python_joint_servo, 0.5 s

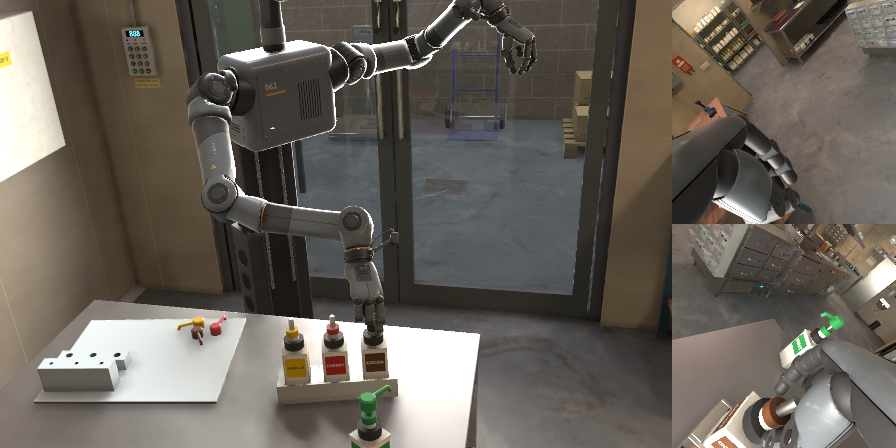R joints 37 26 -45 74 7 -74 73, 681 -186 1050, 0 -5 -100, 89 -46 2, 23, tips 17 20 123, 26 73 125, 6 44 70, -13 40 63. L joints -25 81 54 118 74 -91 37, 426 538 1431, 0 0 -100, -90 -44 0, 5, tips 17 -36 124, 24 -57 125, 6 -57 125, -13 -40 67. Torso joints 907. Base. Camera 1709 -929 1906, -76 49 -43, 57 82 -7
right.servo_j([0.652, 0.452, -0.791, 1.292, 0.124, -1.299, 1.278])
right.gripper.move(0.023)
right.move_thumb(0.017, 0.020, 0.123)
right.move_index(0.026, 0.073, 0.125)
right.move_middle(0.006, 0.044, 0.070)
right.move_ring(-0.013, 0.040, 0.063)
left.servo_j([-0.442, 1.407, 0.944, 2.065, 1.290, -1.586, 0.640])
left.gripper.move(0.005)
left.move_thumb(0.017, -0.036, 0.124)
left.move_index(0.024, -0.057, 0.125)
left.move_middle(0.006, -0.057, 0.125)
left.move_ring(-0.013, -0.040, 0.067)
torso.move(0.907)
base.move(0.000, 0.000, 0.000)

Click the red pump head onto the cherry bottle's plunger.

right.servo_j([0.668, 0.484, -0.783, 1.362, 0.156, -1.358, 1.268])
right.move_thumb(0.017, 0.019, 0.123)
right.move_middle(0.006, 0.044, 0.075)
right.move_ring(-0.013, 0.040, 0.066)
left.servo_j([-0.441, 1.408, 0.946, 2.064, 1.291, -1.588, 0.640])
left.move_middle(0.006, -0.058, 0.125)
left.move_ring(-0.013, -0.041, 0.067)
torso.move(0.906)
